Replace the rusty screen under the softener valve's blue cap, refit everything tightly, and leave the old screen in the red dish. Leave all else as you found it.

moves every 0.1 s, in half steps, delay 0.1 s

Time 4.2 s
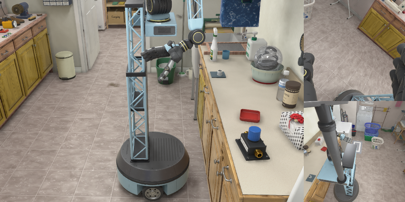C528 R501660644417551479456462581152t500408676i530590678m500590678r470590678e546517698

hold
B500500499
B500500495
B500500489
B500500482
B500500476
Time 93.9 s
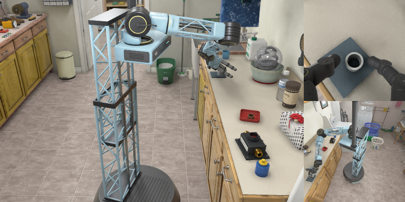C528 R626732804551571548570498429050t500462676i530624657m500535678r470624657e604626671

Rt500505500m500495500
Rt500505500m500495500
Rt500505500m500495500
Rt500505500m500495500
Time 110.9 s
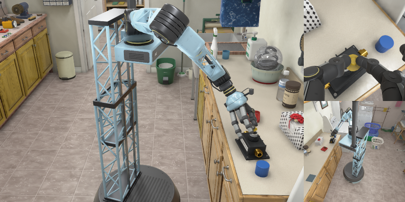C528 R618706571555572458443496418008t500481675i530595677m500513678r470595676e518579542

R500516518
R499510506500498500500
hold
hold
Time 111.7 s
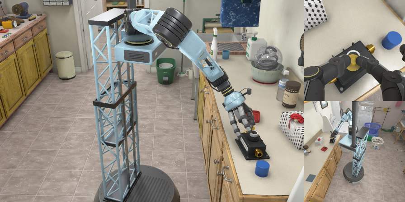C528 R618708574556572458444496417008t500481675i530595677m500513678r470595676e519581542

R509504494
R511504494e502508500
R509502492e502504500
R509504492e502504500
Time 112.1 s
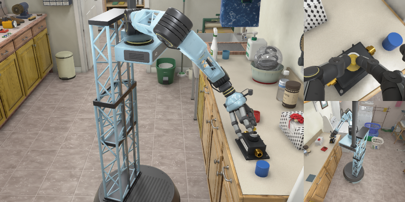C528 R620709573556572458444496417008t500481675i530595677m500513678r470595676e520582542

R509504494e504504501
R507508496e502510500
R505508497
R502510498
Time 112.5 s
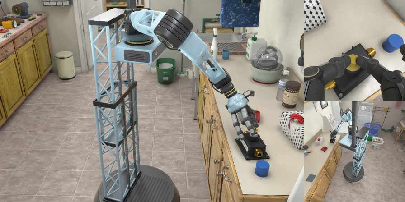C528 R622710572556572458444496417008t500481675i530595677m500513678r470595676e520583542

R500510500
R500512500
R500512500
R500512500
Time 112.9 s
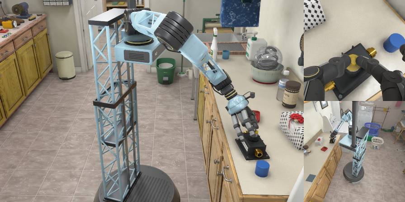C528 R622712572556572458444496417008t500481675i530595677m500513678r470595676e521586542

R498512502
R498514502
R500500500
hold
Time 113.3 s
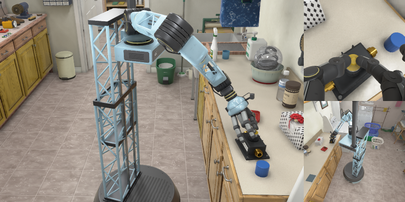C528 R622713572556571458444496417008t500482675i530595677m500513677r470595676e521586542

hold
hold
hold
hold
R500500502500502502500t500509497m500487495
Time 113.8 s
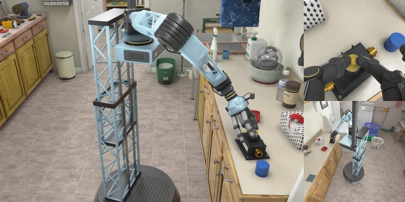C528 R622713571556572458444496417008t500482675i530595677m500513678r470595676e521586542

R500502502500504502500t500504499m500494498
R500502502500506500500t500499500m500501500
R500500502500506500500
R500500500500506500500t500499500
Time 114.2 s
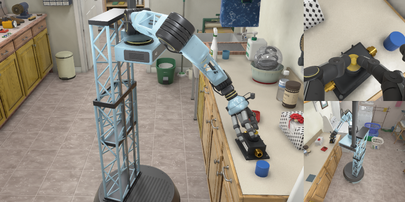C528 R622713572554572457441496419011t500481675i530595677m500515678r470595676e522586542

R500498500500506500500t500499500m500500499
R500494500t500497500m500502500
R500486498t500493500i500507497m500508500r500507497
R499472486503500504500t500489500i500517491m500512500r500517491
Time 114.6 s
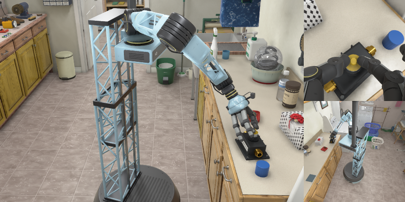C528 R622712572553572455439496421017t500478675i530596676m500517678r470596676e523585543

R500464471508502509500t500488500i500523486m500513500r500517490
R501470453514504518500t500488500i500519487m500512500r500515490
R503484444521504522500t500488500m500512500r500513491e491422516
R504492436523504524500t500488500i500508493m500512500r500512491e496428519
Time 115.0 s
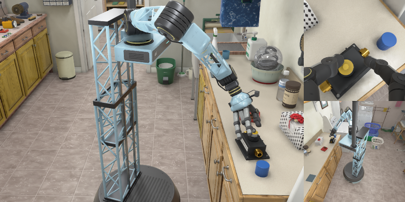C528 R622707564545580461438496422045t500464676i530619662m500533678r470616664e521572545

R503494432523504522500t500487500m500512500r500508493e502434522
R503496432521504522500t500487500m500512500e515440526
R505496434518504521500t500487500m500512500r500502498e511464516
R505498434518504521500t500488500i500501499m500511500e496498499
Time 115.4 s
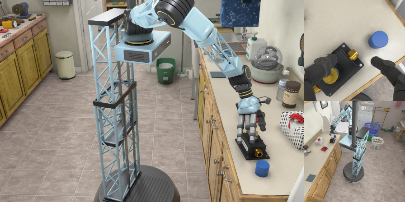C528 R622706551531591472436498423074t500450676i530624658m500547678r470624658e522561549

R501498433518504521500t500492500e476534480
R500502431520504520500t500497500e472558471
R502508428523504524500e484572473
R503520432524504526500e504574481
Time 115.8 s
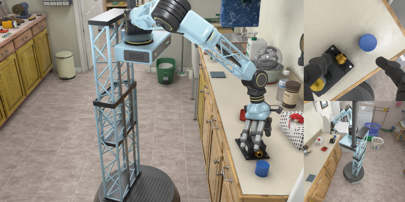C528 R622707537516597484434499425088t500443676i530624657m500554678r470624657e518571544

R503540442521504522500
R502554457516504517500
R500560471513502512500
R501554484508502509500
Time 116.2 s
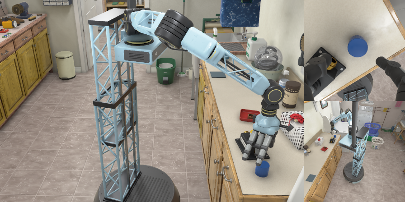C528 R622716528503600497432500427088t500443676i530625657m500554678r470624657e522586542

R500546490505502507500
R501532494503500505500
R501516496
R500506500
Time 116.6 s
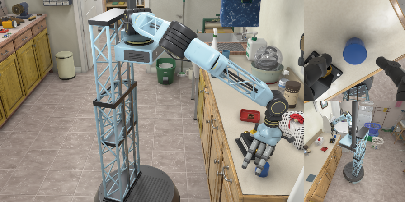C528 R622723526499600501432500427088t500443676i530625657m500554678r470624657e525594542

hold
hold
hold
hold
R500508500t500503500m500497500
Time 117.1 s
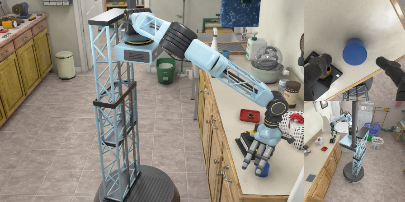C528 R622723526500600500432500427088t500443676i530625657m500554678r470624657e525594542

R500520500t500505500m500495500
R500528500t500505500m500495500
R502526500500502500500t500505500m500495500
R500526500t500505500m500495500
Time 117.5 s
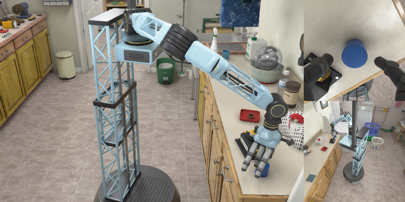C528 R622727526499600500432500427079t500447676i530625657m500550678r470624657e526597542

R500526498t500505500m500495500
R500524498t500505500m500495500
R500518498t500505500m500495500
R500510500t500505500m500495500
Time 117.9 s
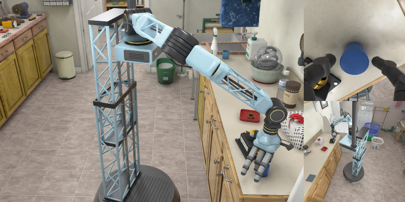C528 R622732526499600500431500428069t500452676i530625657m500544678r470624657e527600543

Rt500505500m500495500
R500500500t500505500m500495500
Rt500505500m500495500
Rt500505500m500495500
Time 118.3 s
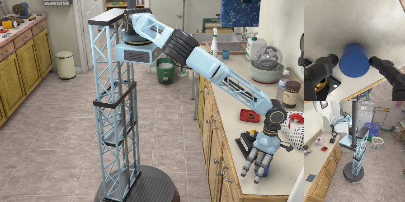C528 R622733526500600500431500428058t500458676i530625657m500538678r470624657e527601543

Rt500505500m500495500
Rt500502500m500497500
Rt500506499i500496504m500489498r500496504
Rt500512497i500493506m500481495r500493506
Rt500514497i500493506m500479494r500493506
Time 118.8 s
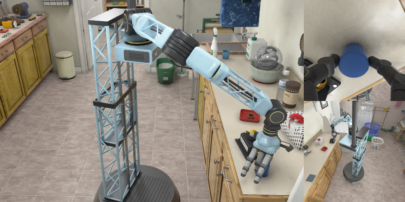C528 R622733526499600500431500428051t500461676i530622660m500535678r470622660e527601543

R500492500t500515497i500492506m500478494r500492506
R500482500i500492506r500492506
R500462500i500492506r500492506
R498450500i500492505r500492505
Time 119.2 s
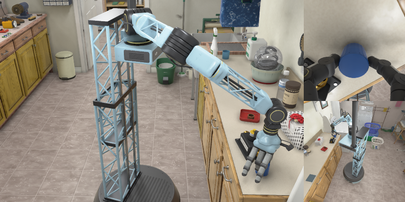C528 R622730526499600500431500428050t500461676i530612667m500535678r470612667e527598543

R500460500i500492505r500492505
Ri500492505r500492505
Ri500492504r500492504
hold
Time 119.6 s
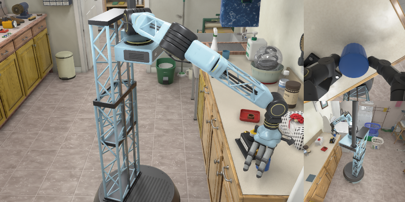C528 R622725525500600500431500428050t500461676i530602673m500535678r470602673e526595542

hold
R501472506500480498500i500495502r500495502
R502444512500458498500
R504414518500436498500
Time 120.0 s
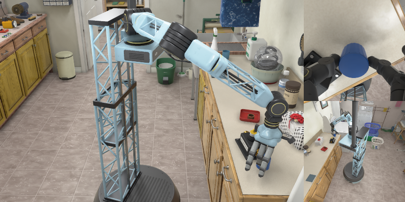C528 R623720526500600500441500419050t500461676i530596676m500535678r470596676e524592542

R503406526500424500500
R511410543500414500500
R515428564500408500500
R518456582500412500500
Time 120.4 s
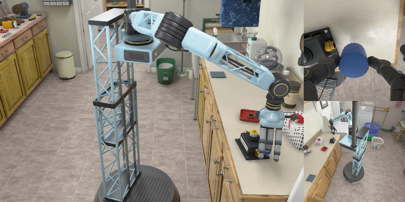C528 R624703535501600499495500400050t500461676i530595676m500535678r470595676e520582542

R517480586500422500500
R516494580500434502500
R514498569500446502500
R513498556502458500500
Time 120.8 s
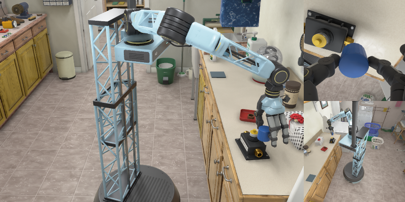C528 R628700551500600499542499409050t500461676i530595676m500535678r470595676e524580544

R509500543502470500500
R505500524500484500500
R502500508500494500500
R500500500
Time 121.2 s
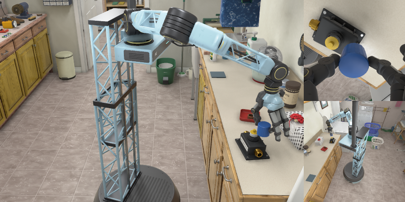C528 R629700557500600499555499417050t500461676i530595676m500535678r470595676e525580544

hold
hold
R496500511500478500500
R493500524500452500500
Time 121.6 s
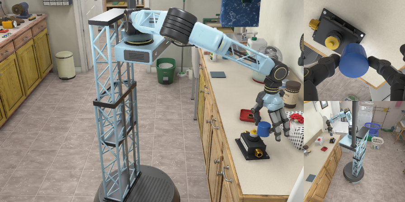C528 R629700557500600500559499419050t500461676i530595676m500535678r470595676e525581544

R487500535500428500500
R485500540500416500500
R484500542500408500500
R484500542502408502500e491516494
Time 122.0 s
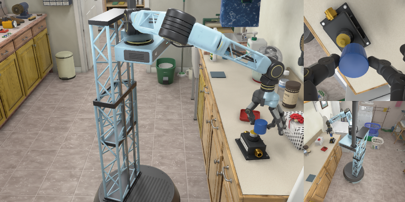C528 R626700565500600500593499462050t500461676i530595676m500535678r470595676e524581543

R485506538502418502500
R490514531500432500500
R494530520500458500500
R498542511
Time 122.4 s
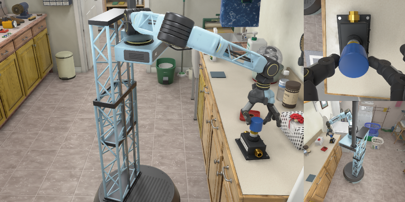C528 R624703571500600500600500509050t500461676i530595676m500535678r470595676e523585543

R498544502
R500534500
R500518500
hold
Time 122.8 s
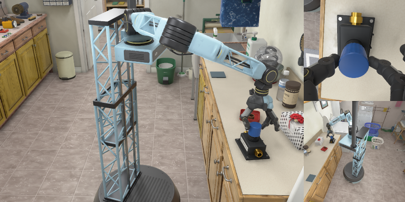C528 R624710571499600500599501510050t500461676i530595676m500535678r470595676e525589543

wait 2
R500502500
R500504500
R500508500
R500510500
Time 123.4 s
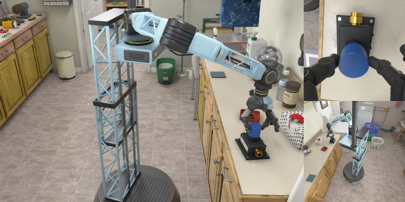C528 R624711571499600500600500510050t500461676i530595676m500535678r470595676e525590543

R498512500
R498512500
R500514500
R500514500
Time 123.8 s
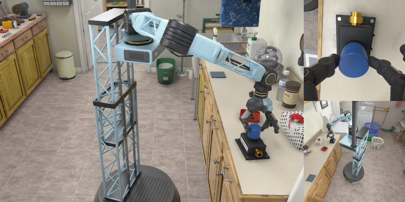C528 R623713571499600500600500510050t500461676i530595676m500535678r470595676e525591543

R500498500
hold
hold
hold
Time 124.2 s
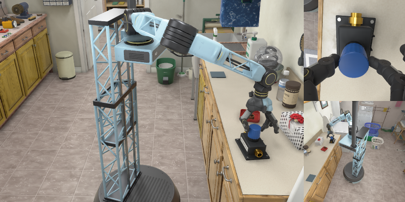C528 R623713571499600500600501510050t500461676i530595676m500535678r470595676e525591543

hold
hold
R500500498500532500500t500516496m500476493
R500502498500566500500t500517495m500474492e516466511
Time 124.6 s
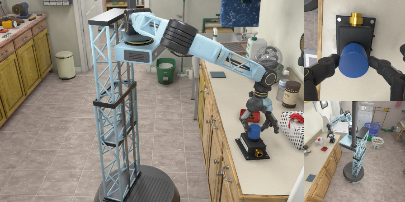C528 R623713571500600500600500503050t500461676i530595676m500535678r470595676e525590543

R500502498500588500500t500518496e533440522
R500502498498590502500m500473492
R500502498500592502500
R498502498500590500500
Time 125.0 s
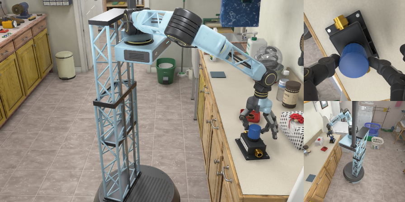C528 R624713571500600500584500445050t500462676i530595676m500535678r470595676e530581546

R496502499500590500500
R496502499500590502500
R496502499500592502500
R496502501500592502500
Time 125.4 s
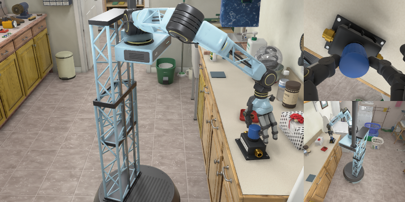C528 R624713571500600500535500406050t500462676i530595676m500535678r470595676e532577548

R496502501500592502500
R495502503500590502500t500516496m500474492
R495502503500590502500
R495502503500590502500
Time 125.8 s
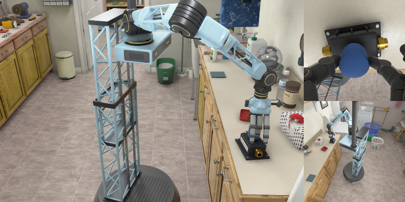C528 R624713571500600500473500404050t500462676i530595676m500535678r470595676e535573550

R495502505500592502500
R495502505500592502500
R495502505500590502500
R495502507500590502500
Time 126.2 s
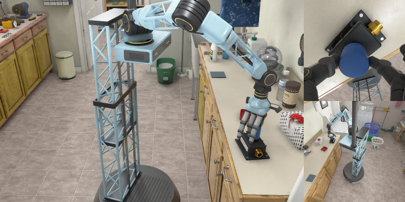C528 R624713571500600500421500438050t500462676i530595676m500535678r470595676e538569553

R497502507500592502500
R497502507500594502500
R498502509500594502500
R498502509500594502500
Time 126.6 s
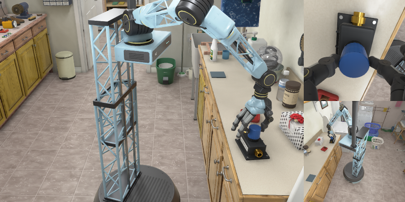C528 R623713571500600500400500498050t500462676i530595676m500535678r470595676e542564557

R500502508500594502500
R500502508500594502500
R502502508500596502500
R502502508500598502500
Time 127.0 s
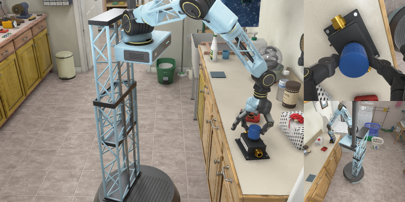C528 R623714571500600500420500560050t500462676i530595676m500535678r470595676e547558562

R504502507500598502500t500517496m500473492
R504502507500598502500
R505502507500600502500
R505502505500600502500
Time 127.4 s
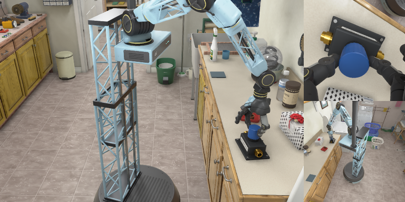C528 R623714571500600500477500597050t500462676i530595676m500535678r470595676e553553569

R505502505500602502500
R505502503500606502500
R505502503500608502500
R504502501500610500500
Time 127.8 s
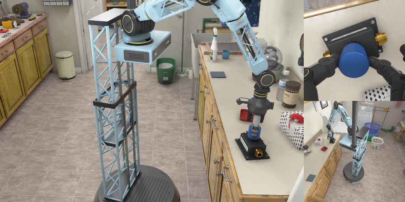C528 R623714572499600500547500588050t500462676i530595676m500535678r470595676e559549578

R504502501498612500500
R504502499498616500500
R504502499500600502500
R504502497500558500500
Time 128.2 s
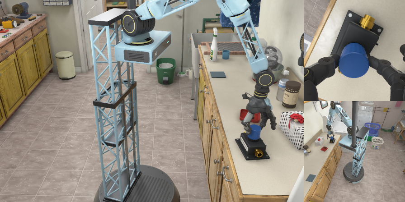C528 R624714572500600500595500531050t500462676i530595676m500535678r470595676e566546587

R502502498500520500500
hold
hold
R500500500500500500500
hold
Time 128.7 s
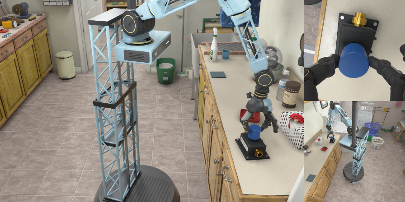C528 R624714572500600500598500522050t500462676i530595676m500535678r470595676e567546588

hold
hold
R500500500
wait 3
R500500498500498500500t500514497m500479494
R502502498500496500500t500505499m500492498
R502502498500494500500t500499500m500500501
R502502498500492500500m500501500
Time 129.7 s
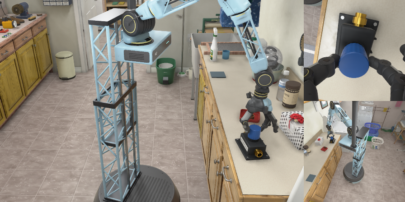C528 R624714572500600500597500524051t500461676i530595676m500535678r470595676e567546588

R502502498500484500500
R502502500500470500500t500499500m500501500
R500502500500438500500t500498500m500502500
R500502500502406500500t500495500i500508496m500505500r500508496
